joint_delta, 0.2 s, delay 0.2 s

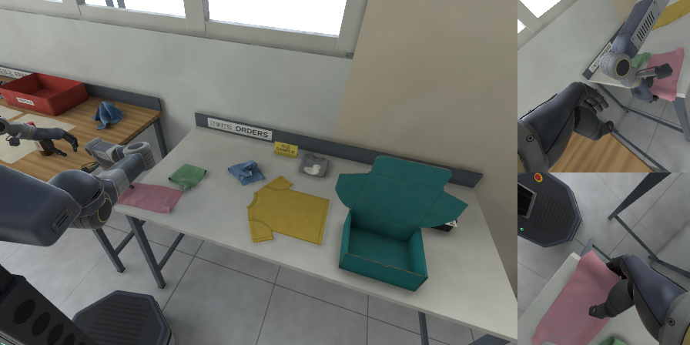R joints -5 79 -100 57 81 -91 -17, 463 -27 22, -13 -79 -60, 10 60 -80, 75, tips 15 1 125, 21 91 126, 4 92 126, -12 92 122, -28 94 107. L joints 70 71 -71 108 91 -64 -16, 480 190 211, 16 -19 -97, -65 72 -24, 28, tips 15 -25 124, 21 -68 125, 4 -68 125, -12 -69 122, -27 -70 110. Torso joints 544. Base. Camera -324 -709 923, 75 7 -66, 13 -99 4

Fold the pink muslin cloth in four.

R499522498506519489502499t500500500i500500500m500500500r500500500l500500500 L500499499500499501500501t500500500i500499500m500500500r500499500l500500500 B500500500
